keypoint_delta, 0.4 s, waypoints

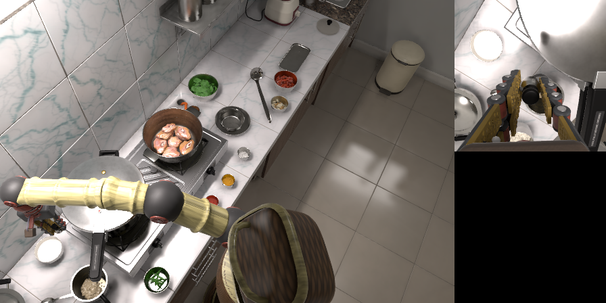R -515 1273 462, 7 100 0, 99 -7 14, 26. Base. Camera 1618, 4 85 52, 100 -4 0

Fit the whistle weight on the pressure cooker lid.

R582438604499498501480503498 B500500500
